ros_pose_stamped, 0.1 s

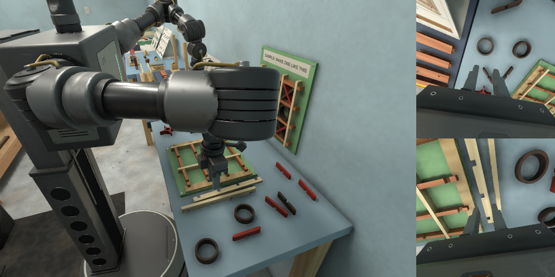R 416 -207 62, 0 0 -100, 20 -98 0, 26. L 441 330 152, 0 0 -100, 34 -94 0, 30. Base. Camera 335 -702 563, 11 83 -55, 99 -16 -3
right_pose: {position: {x: 0.4158, y: -0.2066, z: 0.0621}, orientation: {x: -0.995, y: -0.100, z: 0.001, w: 0.001}}
right_gripper: {position: 0.0260}
left_pose: {position: {x: 0.4406, y: 0.3296, z: 0.1524}, orientation: {x: 0.985, y: 0.172, z: 0.000, w: 0.000}}
left_gripper: {position: 0.0299}
base: {forward: 0.0000, left: 0.0000, turn_left: 0.000}

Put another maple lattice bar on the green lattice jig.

right_pose: {position: {x: 0.4160, y: -0.2070, z: 0.0573}, orientation: {x: -0.995, y: -0.100, z: 0.001, w: 0.001}}
right_gripper: {position: 0.0266}
left_pose: {position: {x: 0.4406, y: 0.3296, z: 0.1525}, orientation: {x: 0.985, y: 0.172, z: 0.000, w: 0.000}}
base: {forward: 0.0001, left: 0.0000, turn_left: 0.000}
